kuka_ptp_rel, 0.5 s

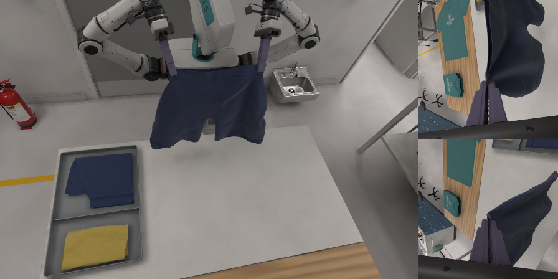R joints 160 47 -83 101 -57 102 -28, 318 -168 565, 63 22 -74, -76 -2 -65, 3. L joints 158 46 -79 102 -57 105 -22, 311 169 555, 62 -18 -76, -78 -3 -63, 3. Torso joints 347. Base. Camera 1019 -243 1194, -53 20 -83, 19 98 11

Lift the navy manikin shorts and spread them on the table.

R: PTP_REL {A1 0.17, A2 0.53, A3 0.14, A4 1.18, A5 0.45, A6 0.03, A7 1.36}
R: GRIP(0.0)
L: PTP_REL {A1 0.55, A2 -0.90, A3 0.00, A4 -0.63, A5 -0.41, A6 0.97, A7 -0.45}
L: GRIP(0.1)
